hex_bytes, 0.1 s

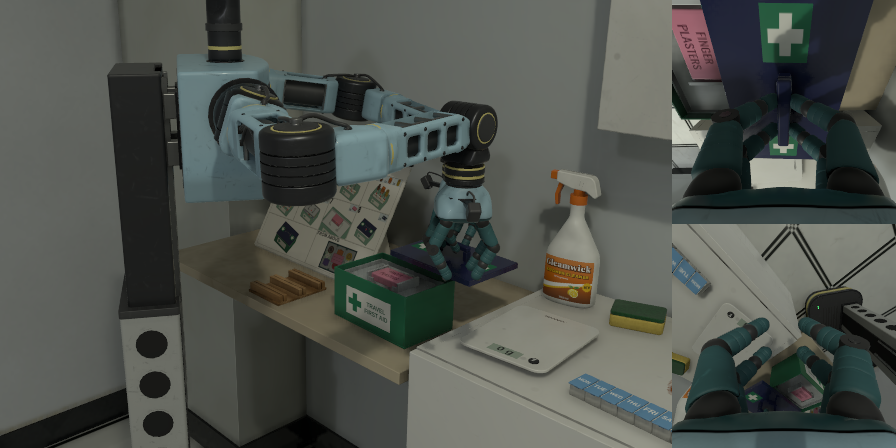R 190 417 1077, 0 100 0, -100 0 -3, 29, tips 19 -23 131, 19 23 131, -19 23 131, -19 -23 131. L 239 504 1437, 0 100 0, 77 0 64, 7, tips 19 11 130, 19 -12 131, -19 -12 130, -19 11 130. Base. Camera 669, 0 31 95, 100 0 0

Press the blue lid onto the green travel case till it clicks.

800800800800800800BCE80080080080080080080080080080080080085376A808800800800FFF800800800800800800800800800800800800800800800
